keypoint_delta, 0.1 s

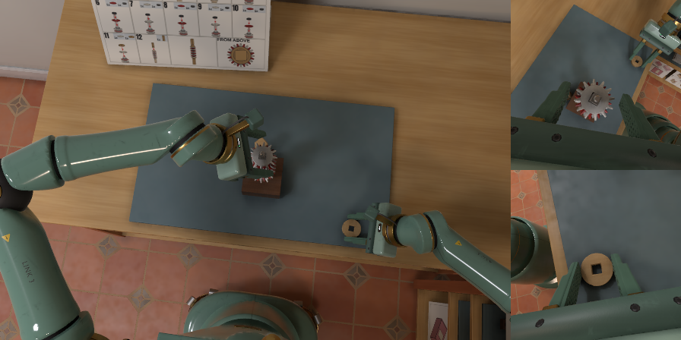R 207 1097 104, -55 83 12, 18 -2 98, 43. L -4 873 227, 56 82 9, 17 -1 -99, 70. Base. Camera 1125, -2 98 22, 100 2 0

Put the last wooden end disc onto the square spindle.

R499495500503499510499499491 L497498499
